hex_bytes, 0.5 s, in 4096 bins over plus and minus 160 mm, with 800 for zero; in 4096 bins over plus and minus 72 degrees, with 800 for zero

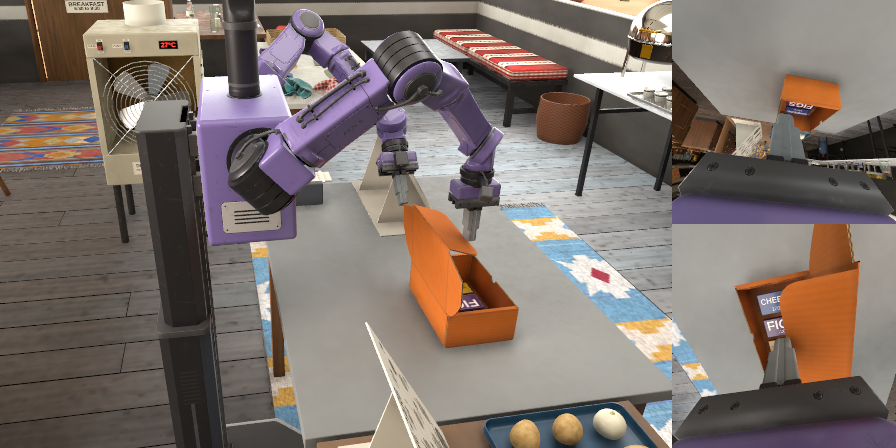R 297 613 1183, 0 100 0, -98 0 -20, 0. L 178 646 1427, 13 76 -63, 98 0 20, 0. Base. Camera 842, 1 45 89, 100 -1 0

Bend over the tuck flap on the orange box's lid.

7FA7D9715800800800FFF800800800800800800FFF800800800
